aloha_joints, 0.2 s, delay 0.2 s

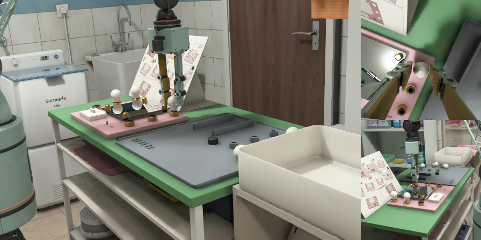R joints 25 27 121 0 32 141, 596 -267 83, 0 0 -100, 23 -97 0, 47. Torso joints 51. Base. Camera -170 -1557 430, 50 82 -27, 84 -54 -7
[0.441, 0.475, 2.107, 0.001, 0.557, 2.463, 0.27, 0.051, 0.000, 0.000, 0.000]

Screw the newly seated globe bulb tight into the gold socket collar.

[0.442, 0.475, 2.107, 0.003, 0.557, 1.780, 0.27, 0.051, 0.000, 0.000, 0.000]
